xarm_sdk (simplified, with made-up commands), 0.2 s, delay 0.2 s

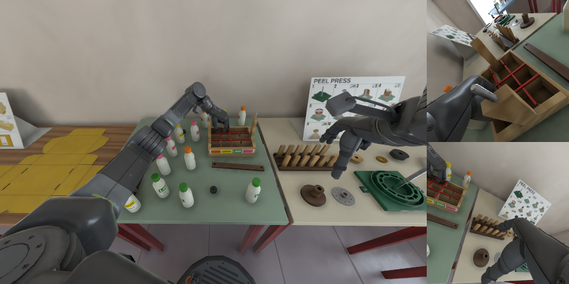R 422 -157 240, 0 0 -100, 100 0 0, 96, tips 15 -12 123, 24 105 124, 6 106 125, -10 40 66, -21 39 59. L 630 202 58, -3 -4 -100, -29 96 -3, 3, tips 15 -38 125, 24 -57 125, 6 -55 126, -10 -42 58, -21 -42 52. Base. Camera 102 30 514, 67 27 -69, 35 -94 -2
right.set_servo_cartesian([422.0, -156.6, 240.2, 179.9, -0.1, 90.1])
right.set_gripper_position(850)
right.move_thumb(15.1, -12.3, 123.0)
right.move_index(23.8, 105.4, 124.3)
right.move_middle(6.2, 106.3, 125.3)
right.move_ring(-9.7, 40.4, 65.9)
right.move_little(-21.2, 38.9, 59.5)
left.set_servo_cartesian([629.7, 202.2, 57.8, -178.4, -2.2, -163.4])
left.set_gripper_position(28)
left.move_thumb(14.8, -37.8, 125.3)
left.move_index(24.0, -56.7, 125.4)
left.move_middle(6.4, -55.4, 126.3)
left.move_ring(-9.8, -42.1, 57.6)
left.move_little(-21.4, -41.5, 52.4)
base.move(0.0, 0.0, 0.0)

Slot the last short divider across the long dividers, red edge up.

right.set_servo_cartesian([421.9, -156.4, 240.2, 179.9, 0.0, 90.1])
right.move_thumb(14.9, -12.0, 123.1)
right.move_index(23.1, 105.6, 124.3)
right.move_middle(5.9, 106.3, 125.3)
right.move_ring(-9.8, 40.5, 65.8)
right.move_little(-20.6, 39.1, 59.1)
left.set_servo_cartesian([629.2, 203.0, 120.5, -178.4, -2.1, -163.4])
left.set_gripper_position(155)
left.move_thumb(14.7, -31.0, 124.8)
left.move_index(24.0, -63.3, 125.3)
left.move_middle(6.4, -62.2, 125.8)
left.move_ring(-9.8, -41.6, 61.3)
left.move_little(-21.0, -39.3, 54.5)
